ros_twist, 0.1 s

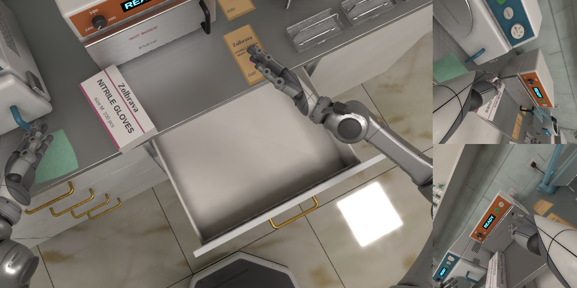R 626 -273 1067, 31 95 -3, 94 -31 -12, 40, tips 30 104 101, 29 155 105, 5 166 110, -19 156 105. L 680 135 1149, 18 -98 -7, -77 -19 61, 38, tips 30 -104 101, 28 -151 109, 5 -166 110, -19 -157 105. Camera 387 -62 1884, 20 -10 -97, -45 -89 0

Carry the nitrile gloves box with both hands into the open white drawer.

right_twist: {linear: {x: 0.121, y: 0.200, z: -0.031}, angular: {x: 0.09, y: 0.56, z: 0.37}}
right_gripper: {position: 0.041}
right_thumb: {thumb_x: 0.000, thumb_y: 0.000, thumb_z: 0.000}
right_index: {index_x: 0.002, index_y: 0.012, index_z: -0.004}
right_middle: {middle_x: 0.000, middle_y: 0.000, middle_z: 0.000}
right_ring: {ring_x: 0.000, ring_y: 0.000, ring_z: 0.000}
left_twist: {linear: {x: 0.075, y: -0.066, z: -0.074}, angular: {x: 0.02, y: 0.44, z: 0.04}}
left_gripper: {position: 0.038}
left_thumb: {thumb_x: 0.000, thumb_y: 0.000, thumb_z: 0.000}
left_index: {index_x: 0.000, index_y: 0.000, index_z: 0.000}
left_middle: {middle_x: 0.000, middle_y: 0.000, middle_z: 0.000}
left_ring: {ring_x: 0.000, ring_y: 0.000, ring_z: 0.000}
